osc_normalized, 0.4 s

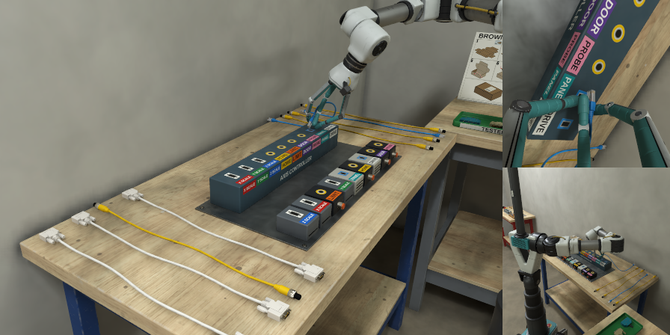R 565 -352 102, 48 -19 -86, 77 -37 51, 15, tips 0 -16 200, -2 10 199, 11 -11 191. Base. Camera 534 947 532, 15 -90 -41, -99 -17 0

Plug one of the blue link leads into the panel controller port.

[-0.208, -0.085, 0.131, 0.135, 0.144, 0.108, 0.85, 0.000, 0.000, 0.000, 0.000, 0.000, 0.000, 0.000, 0.000, 0.000, 0.000, 0.000, 0.000]
